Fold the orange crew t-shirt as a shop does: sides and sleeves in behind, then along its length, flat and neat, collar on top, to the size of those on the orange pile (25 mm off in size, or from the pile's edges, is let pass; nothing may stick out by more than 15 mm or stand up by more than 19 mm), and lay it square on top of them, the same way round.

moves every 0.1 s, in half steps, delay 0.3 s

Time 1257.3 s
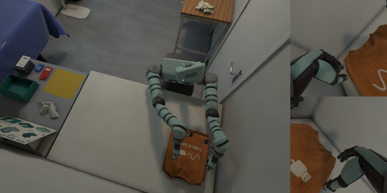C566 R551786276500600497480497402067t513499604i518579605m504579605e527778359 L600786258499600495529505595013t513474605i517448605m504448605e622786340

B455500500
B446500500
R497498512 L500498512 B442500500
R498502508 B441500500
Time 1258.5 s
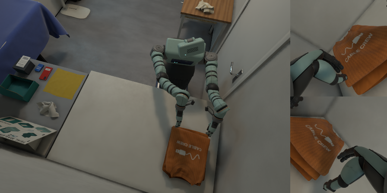C566 R559786328500600497480497402067t513499604i518579605m504579605e535778409 L609785310499600495529505595013t513474605i517448605m504448605e630786390

hold
hold
hold
hold
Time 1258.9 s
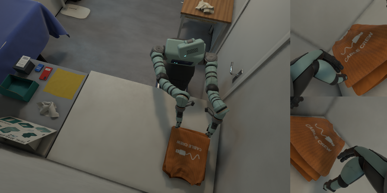C566 R559786326500600498480498402067t513499604i518579605m504579605e535778410 L608787308499600495529505595013t513474605i517448605m504448605e630786391

hold
hold
R505502507496500500500t500502500i500497500m500498500 L501500510497500501500t500501500i500498500m500499500
R512506507492500502500t500508500i500492500m500493500 L504506514494500503500t500507500i500492500m500493500
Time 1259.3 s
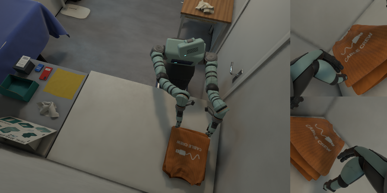C566 R559786327500600497480497402067t513499604i518579605m504579605e535778410 L609786309499600495529505595013t513474605i517448605m504448605e630786391

R514510504492500502500t500513500i500487500m500488500 L505510512492500502500t500512500i500487500m500488500
R515510502492500502500t500512500i500489500m500488500 L506510513492500502500
R516510504490500501500t500504500i500497500m500499500 L504508514494500503500
R516508504490500501500t501511499i500493499m500497499 L504506514495500501500i500498500
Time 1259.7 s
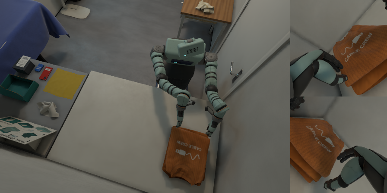C566 R561787327499600494480494402062t513501604i518576605m504577605e535781409 L609787310498600492529508595016t513475605i517446605m504446605e630791390

R514508504492500502500t500503500i500498500m500497500 L505506512494500503500
R513508505492498502500t500506500i500495500m500495500 L505508512494500503500
R509504505t499498500i500501500m500499500
Ri500501500m500499500
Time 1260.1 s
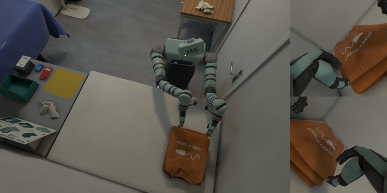C566 R564790326498599487480487403043t513512604i518566605m504569605e534786409 L610790311497599487529514595037t513485605i517435605m504436605e631799390

hold
Rt500499500
hold
hold
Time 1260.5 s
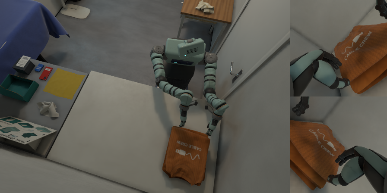C566 R567791326496599484481483403037t513515604i518563605m504565605e534788409 L611791312495599484529517594037t513486605i517435605m504436605e631803391

R498496503
R499496502
hold
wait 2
R498500503 L498498503
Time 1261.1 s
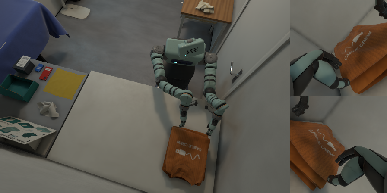C566 R567791325497599484481483403037t512514604i518564605m504564605e535788409 L611791312495599484529517594037t513486605i517435605m504436605e631803391

Re501496503 L498500503e505496503
R498500503e500490507 L499500502e508490509
Re500482512 Le511484513
R499500506e501478514 L499498506e511482518
Re503474518 Le511478520
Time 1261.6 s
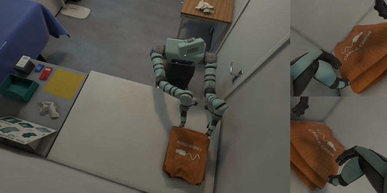C566 R567791325497599484481483403037t512514604i518564605m504564605e535788409 L611792312495599484529517594037t513486605i517435605m504436605e631803391

Re505470519 Le513472521
Re507468520 Le512468523
Re509464521 Le512466523
Re510462522 Le512464523
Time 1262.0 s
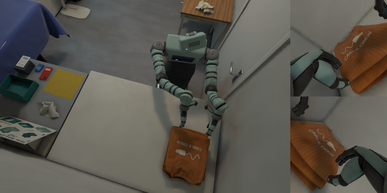C566 R567791325497599484481483403037t512514604i518564605m504564605e534783412 L611791312495599484529517594037t513486605i517435605m504436605e633799394

Re513462521 Le510462522
R499498506e518460522 L500496504e506460522
Re519460520 Le505460519
Re518464517 L498496503e505464515
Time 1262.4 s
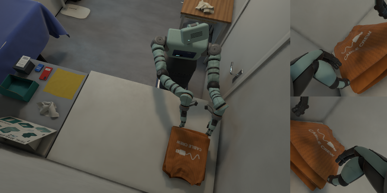C566 R567791325496599484481483403037t512514604i518564605m504564605e536775416 L611791312495599484529517594037t513486605i517435605m504436605e636793400

R499496506e517470514 Le503472511
Re515478511 L498496503e500478507
R497494505 L498494503e500484504
hold
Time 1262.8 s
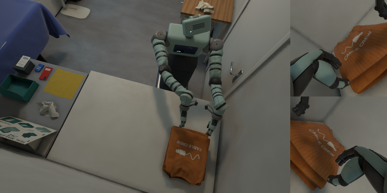C566 R567791326497599484481483403037t512514604i518564605m504564605e539767421 L611791312495599484529516594037t513486605i517435605m504436605e637785404

L500494504
R499494506
hold
hold
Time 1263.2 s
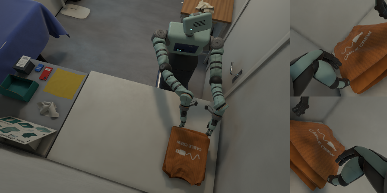C566 R567791325497599484481484403037t512514604i518564605m504564605e540765422 L611791312495599484529516594037t513486605i517435605m504436605e637782405

R498500508492500502500 L500500507492500502500
R498508511485500503500 L502508508484500504500
R498514511483500502500 L500512507484500504500
R501514510483498502500 L499512509484500504500
R500512512482498503500 L501512510484500504500
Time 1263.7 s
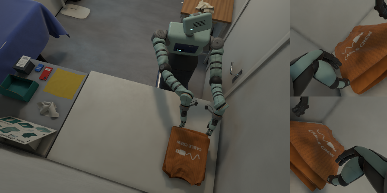C566 R567791325496598481481481404037t512514604i518564605m504564605e538766422 L611792312494598482529519594037t513486605i517435605m504436605e638785406

R500512512482498503500 L502512508484500504500
R499512509483498502500 L502512508484500504500
R499512509483498502500 L502512508483502506500
R502512508483498502500 L500512507483502506500
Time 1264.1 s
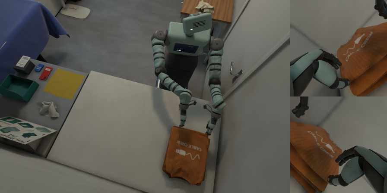C566 R567795326494595470482469406037t512514604i518564605m504564605e531777422 L611795313491595471528530591037t513486605i517435605m504436605e641795409

R500514507485500503500 L500512507484500504500
R500514507482500503500e487516506 L500512507483500506500
R500512504480498502500 L500514504481500505500
R501512503480498502500 L501514503481500505500
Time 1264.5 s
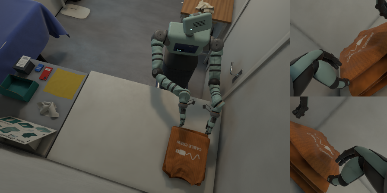C566 R567798327493589456484455412037t512514604i518564605m504564605e527784424 L612798314487590458527544586037t513486605i517435605m504436605e644804414

R499514502482498503500 L501514503481500505500
R498514503482498503500 L499512502481500505500
R498512503480498502500 L499512502481500505500
R499514502480498502500 L501512503481500505500
